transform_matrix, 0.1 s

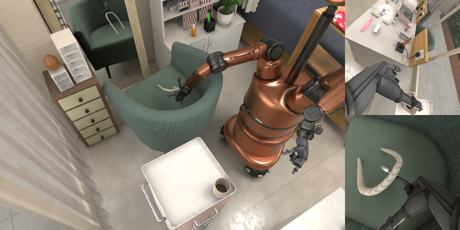R 525 -436 580, 72 -45 -53, -58 4 -81, 50, tips 14 -25 96, 19 38 45, 4 37 42, -10 36 43. L 438 387 1049, 98 4 -20, 17 -71 68, 61, tips 13 11 103, 13 -89 104, 5 -36 62, -8 -34 56. Camera 1000 491 1971, -25 -49 -84, -87 49 -3
right matrix: -0.384 -0.578 0.720 0.525 -0.894 0.037 -0.447 -0.436 0.232 -0.815 -0.531 0.580; gripper: 0.050; thumb: 0.014 -0.025 0.096; index: 0.019 0.038 0.045; middle: 0.004 0.037 0.042; ring: -0.010 0.036 0.043
left matrix: 0.118 0.170 0.978 0.438 0.702 -0.711 0.039 0.387 0.702 0.682 -0.203 1.049; gripper: 0.061; thumb: 0.013 0.011 0.103; index: 0.013 -0.089 0.104; middle: 0.005 -0.036 0.062; ring: -0.008 -0.034 0.056

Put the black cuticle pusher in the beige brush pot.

right matrix: -0.387 -0.562 0.731 0.532 -0.912 0.115 -0.395 -0.418 0.138 -0.819 -0.557 0.568; thumb: 0.015 -0.025 0.096; index: 0.019 0.039 0.044; middle: 0.004 0.038 0.042; ring: -0.010 0.037 0.043
left thumb: 0.013 0.011 0.104
